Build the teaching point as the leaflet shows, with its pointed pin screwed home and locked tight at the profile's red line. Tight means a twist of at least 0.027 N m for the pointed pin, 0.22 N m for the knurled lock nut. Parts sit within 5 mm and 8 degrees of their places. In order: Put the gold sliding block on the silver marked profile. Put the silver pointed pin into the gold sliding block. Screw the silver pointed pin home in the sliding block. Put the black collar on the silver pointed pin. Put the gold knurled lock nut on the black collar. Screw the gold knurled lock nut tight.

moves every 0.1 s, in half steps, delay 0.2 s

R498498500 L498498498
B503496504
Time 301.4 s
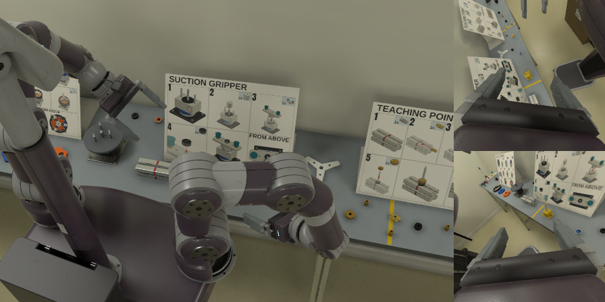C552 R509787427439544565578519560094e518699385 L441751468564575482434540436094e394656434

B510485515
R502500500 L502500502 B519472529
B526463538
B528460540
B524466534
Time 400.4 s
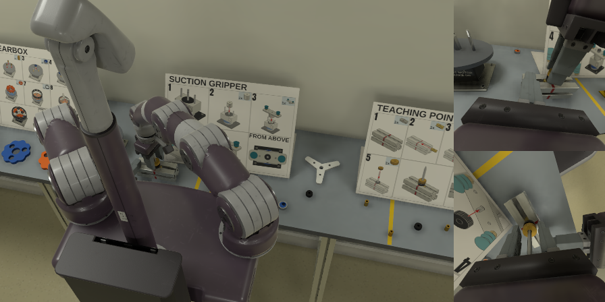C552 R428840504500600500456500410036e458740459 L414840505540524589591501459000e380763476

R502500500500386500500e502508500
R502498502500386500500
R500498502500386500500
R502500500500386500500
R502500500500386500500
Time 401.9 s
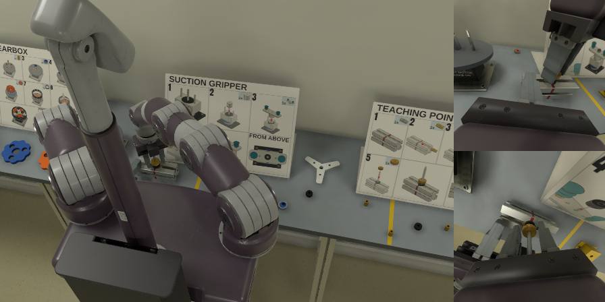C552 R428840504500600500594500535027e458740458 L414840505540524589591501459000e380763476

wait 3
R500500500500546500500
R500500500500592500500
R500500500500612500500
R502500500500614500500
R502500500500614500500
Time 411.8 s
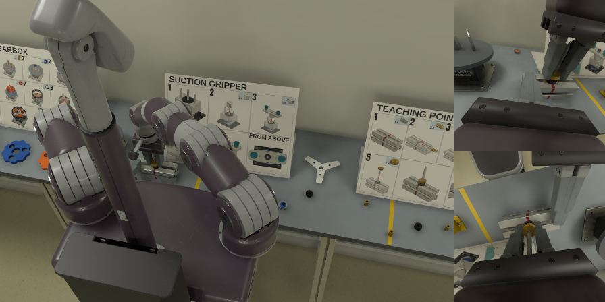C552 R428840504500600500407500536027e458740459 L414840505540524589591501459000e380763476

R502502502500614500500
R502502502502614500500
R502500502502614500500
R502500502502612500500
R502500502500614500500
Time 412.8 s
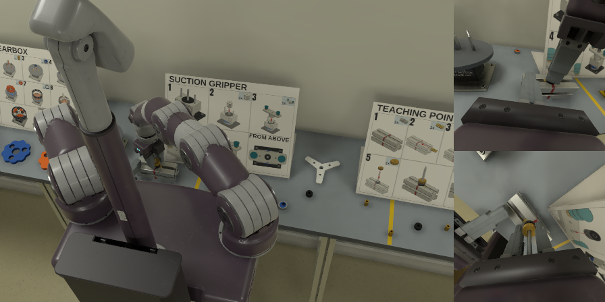C552 R428840504500600500569501573027e458740459 L414840505540524589591501459000e380763476

R500500502500500500510
hold
hold
R502500500
R502500500500492500500
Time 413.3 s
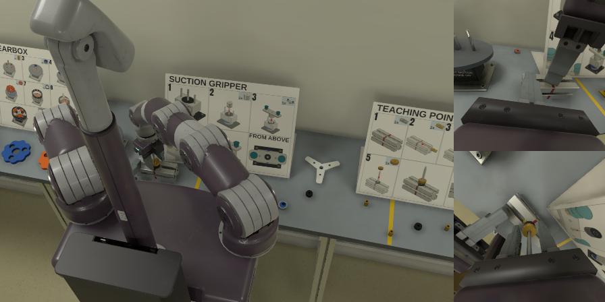C552 R428840505500600500569500572037e458741459 L414840505540524589591501459000e380763476

R502500500500452500500
R502500500500412500500
R502500500500392500500
R500500500500386500500
R500500500498386500500
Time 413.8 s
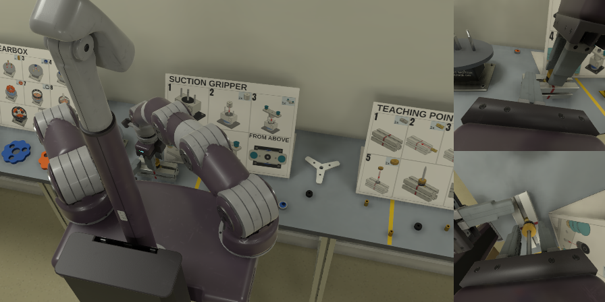C552 R428840504500600500533500594037e458740459 L414840505540524589591501459000e380763476

R502500500498384500500
R502500502500386500500
R502498502500386500500
R500498500500386500500
R502500500498386500500
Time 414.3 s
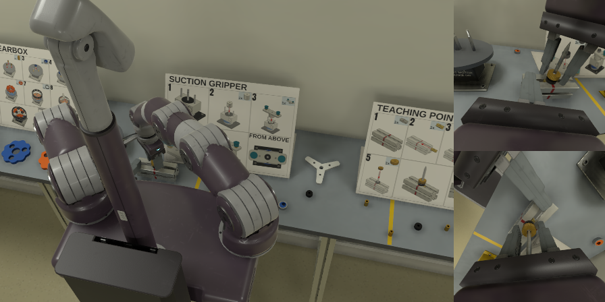C552 R428840504500600501435499576037e458740459 L414840505540524589591501459000e380763476

R502500500498386500500
R502500500500386500500
R500500500500386500500
R502500500500386500500
R502500500500386500500e502508498
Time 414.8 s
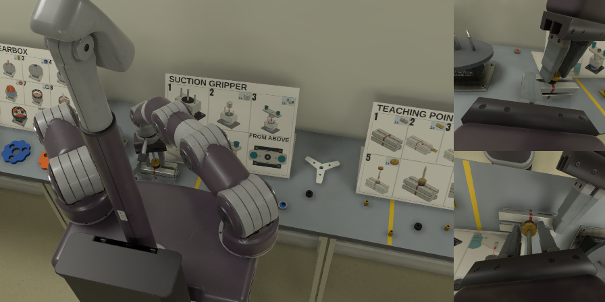C552 R428840504500600500404500472037e458740459 L414840505540524589591501459000e380763476

R502500500500386500500
R500500500500386500500
R500500500500386500500
R502500500500386500500
R502500500500386500500
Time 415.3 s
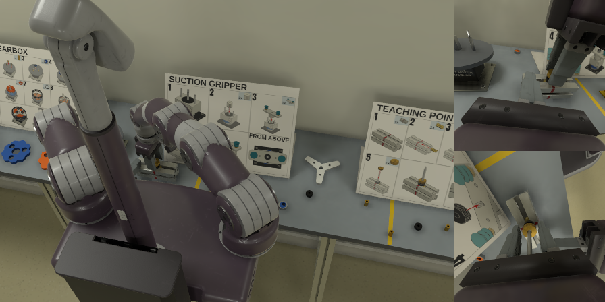C552 R428840504499600500465500406037e458741458 L414840505540524589591501459000e380763475

R502498502500386500500
R500498502500386500500
R502500500500386500500
R502500500500386500500
R502500500500386500500
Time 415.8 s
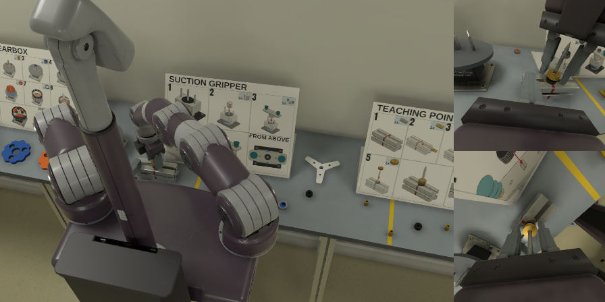C552 R428840504500600500564500423037e458741458 L414840505540524589591501459000e380763475

R500500500500386500500
R500500500500386500500
R502500502500394500500
R502500502500432500500
R502498502500474500500
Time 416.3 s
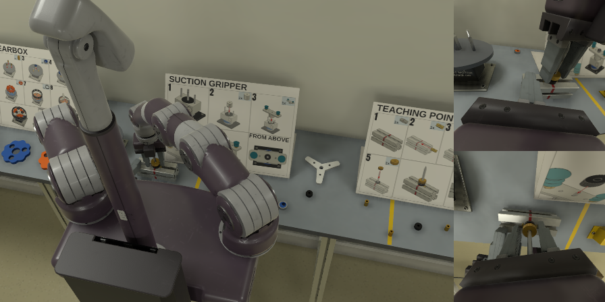C552 R428840504500600500599500515037e458741458 L414840505540524589591501459000e380763475

R500498500
R500500500500500502480
hold
R502500500500502500500
hold
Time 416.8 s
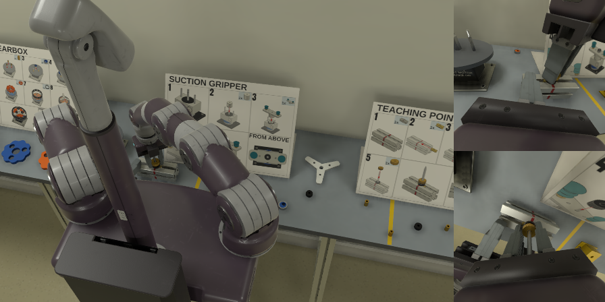C552 R428840504500600500593500536027e458741458 L414840505540524589591501459000e380763475

hold
hold
R502500502500546500500
R502500502500592500500
R502500500500612500500
R500500500500614500500
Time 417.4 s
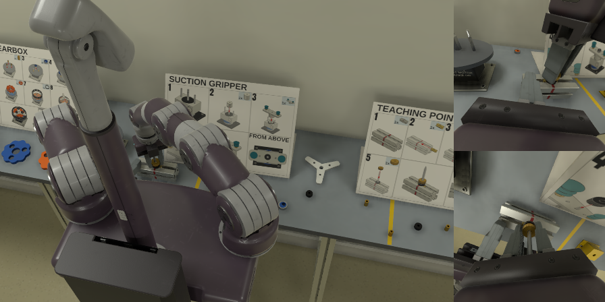C552 R428840504500600500597500524027e458741458 L414840505540524589591501459000e380763475

R500500500500616500500
R500500500500614500500
R500500500500614500500
R500500502500614500500
R502500502500614500500
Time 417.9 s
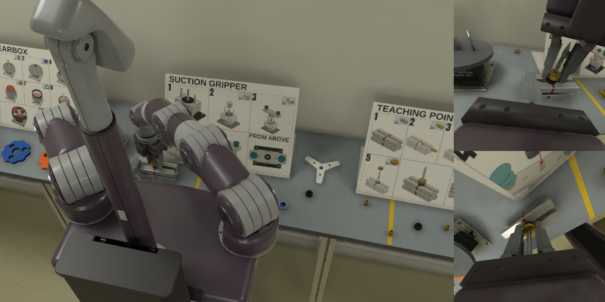C552 R428840504500600500562500422027e458741459 L414840505540524589591501459000e380763475

R502500502502614500500
R500500502502614500500
R500500502500614500500
R500500502500614502500
R502500502500614502500
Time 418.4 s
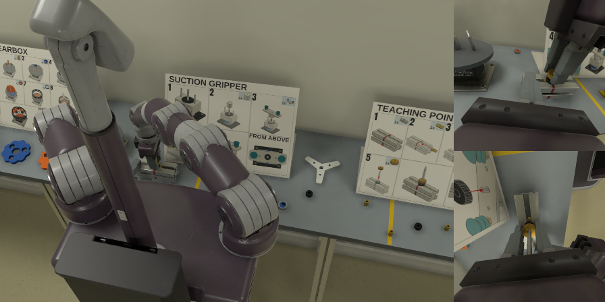C552 R428840504500600500474500403027e458741459 L414840505540524589591501459000e380763475

R502500502502616500500
R502500502500614500500
R502500502500614500500
R502500502500614500500
R502500502502616500500
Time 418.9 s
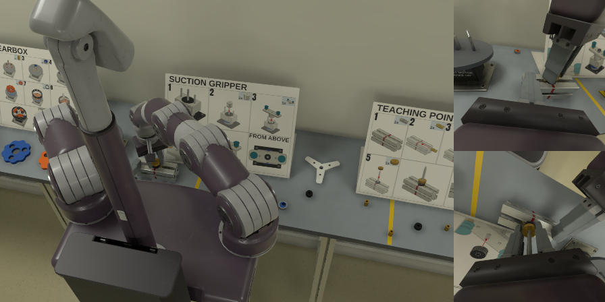C552 R428840504499600500401499484027e458741459 L414840505540524589591501459000e380763475

R502500502502614500500
R502500502500614500500
R502500502500614500500
R502500502500614500500
R500500502502614500500
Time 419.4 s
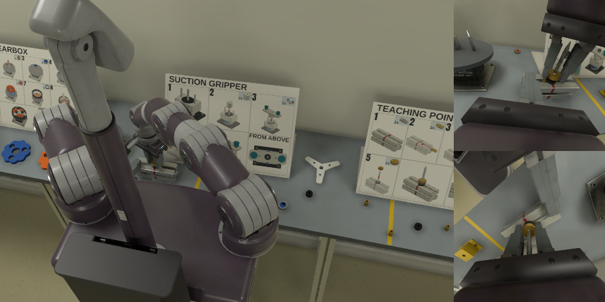C552 R428840504500600500428500570027e458741459 L414840505540524589591501459000e380763475

R500500502502616500500
R500500502502614500500
R500500502500614500500
R500500502500608500500
R502500502502568500500
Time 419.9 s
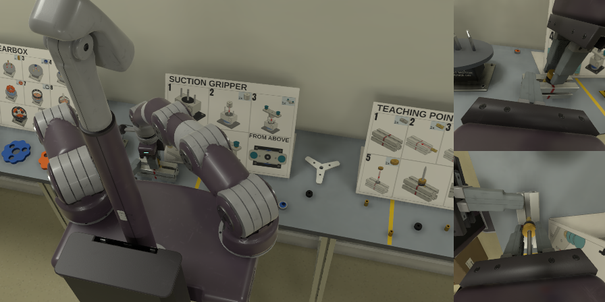C552 R428840504500600500524500597027e458741459 L414840505540524589591501459000e380763475

hold
hold
R500500502500500500500
hold
hold
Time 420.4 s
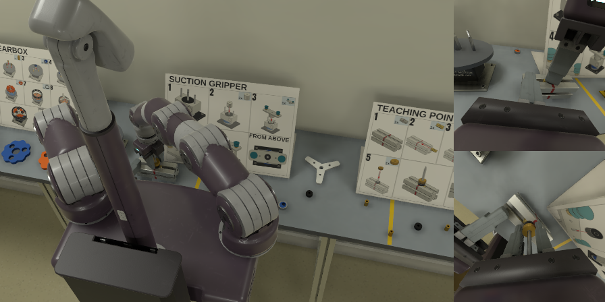C552 R428840504500600500569500573027e458741459 L414840505540524589591501459000e380763475

R502500502502500500510
hold
R502500500500492500500
R500500500500454500500
R500500500500412500500
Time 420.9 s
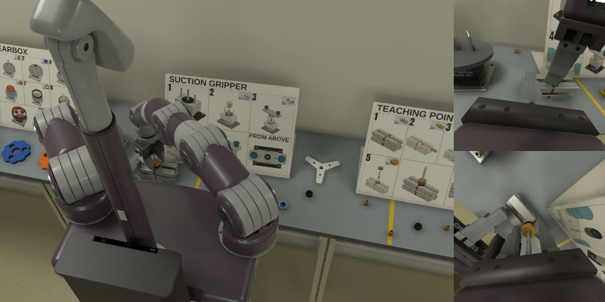C552 R428840504500600500568499573037e458741459 L414840505540524589591501459000e380763475

R500500500500390500500
R502498500498386500500
R502498500498386500500e504506497 Le505502503
R502500500500386500500
R500500500500388500500
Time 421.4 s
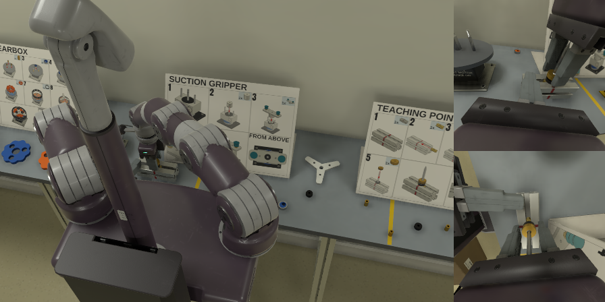C552 R428840504500600500502500600037e458741459 L414840505540524589591501459000e380763475

R502500500498386500500
R502500500498386500500
R502500500500386500500
R500500500500386500500
R500498500500384500500
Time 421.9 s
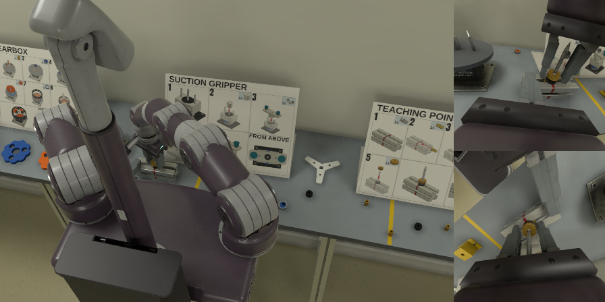C552 R428840504500600500415500552037e458741458 L414840505540524589591501459000e380763476

R500500500500386500500
R502500500500388500500
R502500500500386500500
R502498502500386500500
R500498500500386498500
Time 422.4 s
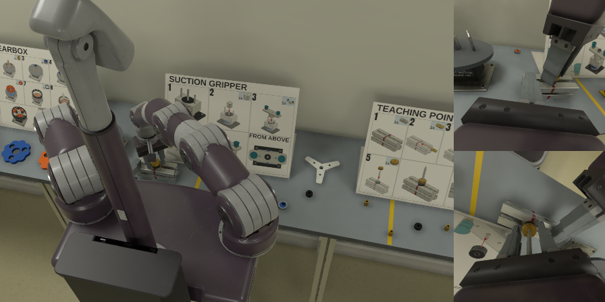C552 R428840504499600500412500453037e458741458 L414840505540524589591501459000e380763476

R500500500500386498500
R500500500500384500500
R502500500500384500500
R502498502500386500500
R502500500500386500500
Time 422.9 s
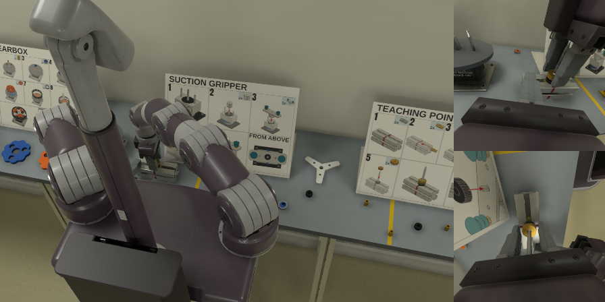C552 R428840504500600500496500400037e458741458 L414840505540524589591501459000e380763476

R500500500500388500500
R500498500500388500500
R502498502500386500500
R502498502500386500500
R500500500500386500500
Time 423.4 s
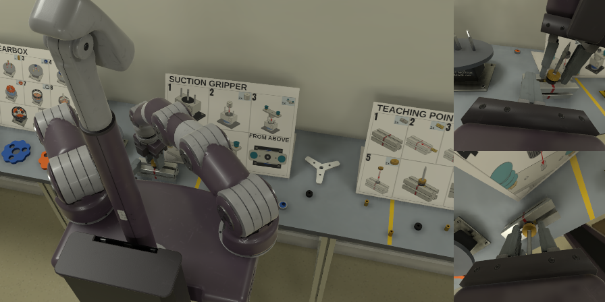C552 R428840504500600500584500446037e458741458 L414840505540524589591501459000e380763476

R500500500500394500500
R502500500500434500500
R502500500500474500500
hold
R500500502500500500480
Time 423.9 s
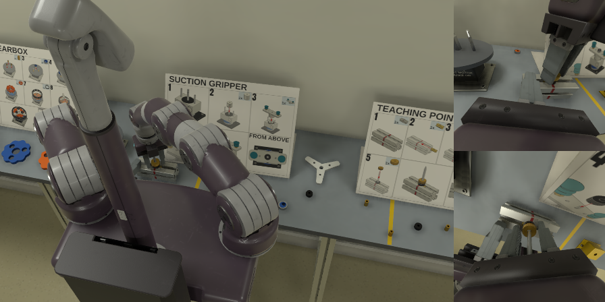C552 R428840504500600500594500535037e458741459 L414840505540524589591501459000e380763476

hold
hold
hold
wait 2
R502500500500546502500
R502500500500594502500
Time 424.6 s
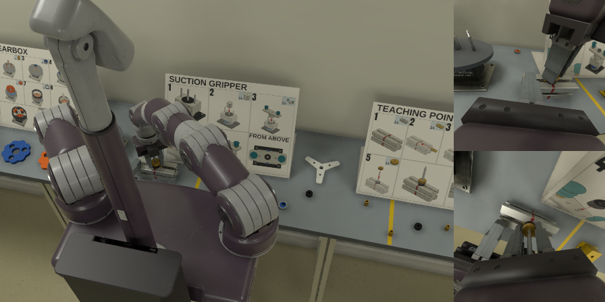C552 R428840504500600500594500535027e458741459 L414840505540524589591501459000e380763476

R502500500500614500500
R502500500500614498500
R500500500500612500500
R500500500500612500500
R502500502500614500500
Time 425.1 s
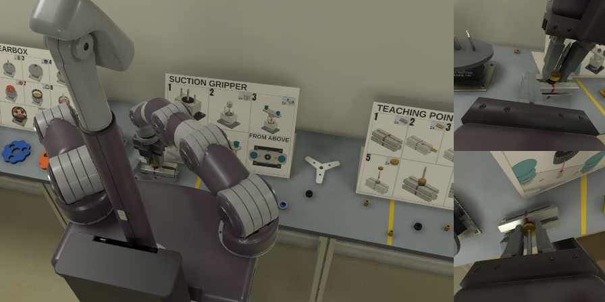C552 R428840504500600500583500444027e458740459 L414840505540524589591501459000e380763476

R502500502500614500500
R502500500500614502500
R500500500500614500500
R500500502500614500500
R500500502500614500500
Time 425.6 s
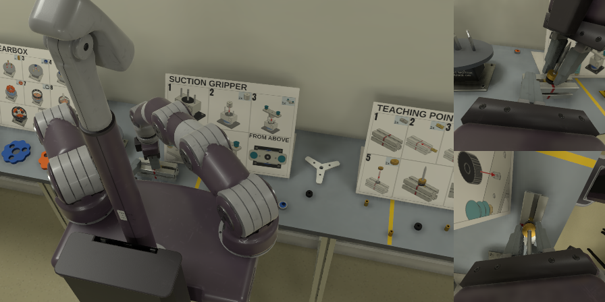C552 R428840504499600500505501400027e458740459 L414840505540524589591501459000e380763476

R500500502500616502500
R502500502500616502500
R502500502500614502500
R502500502500614500500
R502500502500614500500
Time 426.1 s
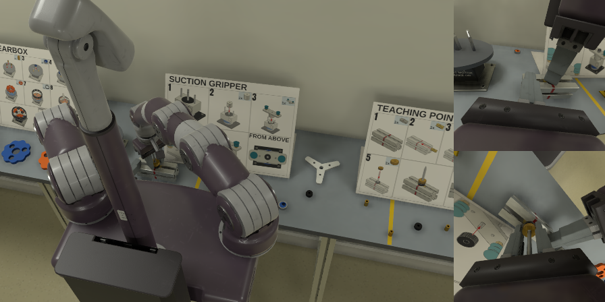C552 R428840504499600500416499446027e458741459 L414840505540524589591501459000e380763476

R502500502502614500500
R502500502502616500500
R502500502500616500500
R502500502500614500500
R500500502500614500500
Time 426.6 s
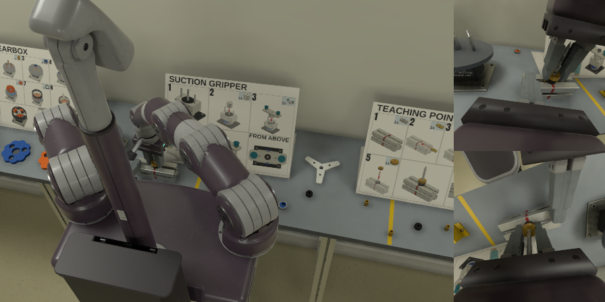C552 R428840504499600501411499545027e458740459 L414840505540524589591501459000e380763476

R500500502500614500500e501508496 Le503500504
R500500502500616500500
R500500502502614500500
R500500502502614500500
R500500502502614502500
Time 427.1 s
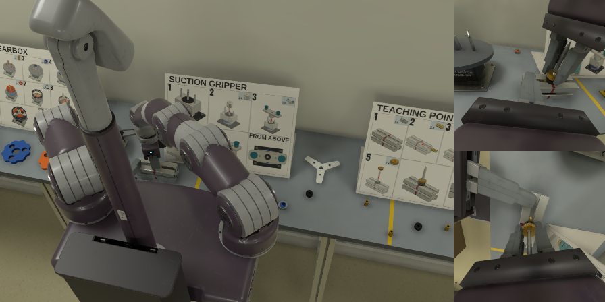C552 R428840504500600500504500600027e458742458 L414840505540524589591501459000e380763476

R502500502500606502500
R502500502500568500500
R502500502500528500500
hold
hold
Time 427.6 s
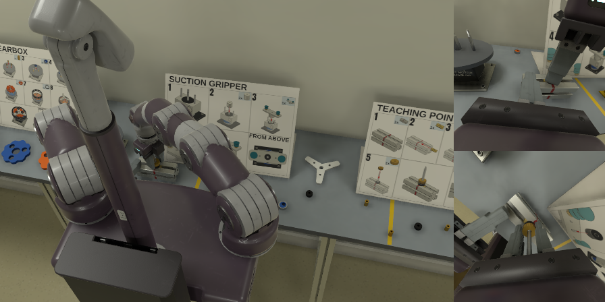C552 R428840504500600500569500573027e458741458 L414840505540524589591500459000e380764476

R502500502502498500510
hold
R500500500500492500500
R500500500500458498500
R502500500500422498500
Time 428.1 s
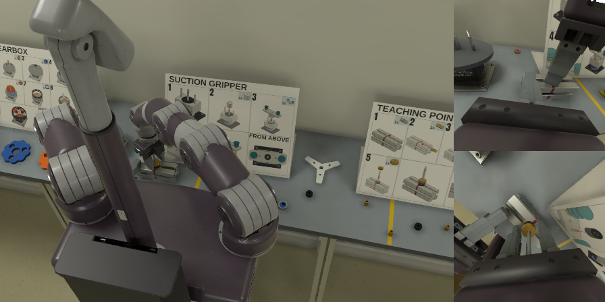C552 R428840504499600501569500573037e458741458 L414840505540524589591501459000e380764476

R502500500500402500500
R500500500500398500500
R500500500500396500500
R502500500498398500500
R502498500498400500500
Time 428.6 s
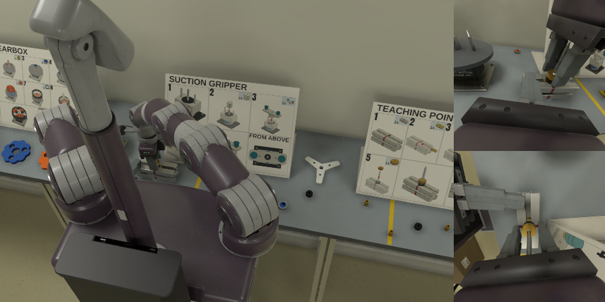C552 R428840504500600501500499600037e458741458 L414840505540524589591501459000e380763476

R502500500500400500500
R500500500500398500500
R502500500500396500500
R502500500500398500500
R502498502500398500500
